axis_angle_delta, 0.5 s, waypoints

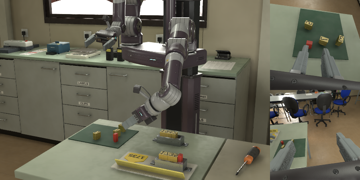R 391 -77 325, 91 30 -29, 35 -93 13, 94. L 558 336 80, 22 -75 -63, -96 -27 0, 31. Base. Camera 1439 1326 578, -66 -71 -26, -73 68 -1

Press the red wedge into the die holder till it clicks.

right rotation: 0.86 -0.31 0.41 0.1
left position: 2.3 -2.2 -0.9; rotation: 0.63 0.09 -0.77 1.6
base: 0.0 0.0 0.0
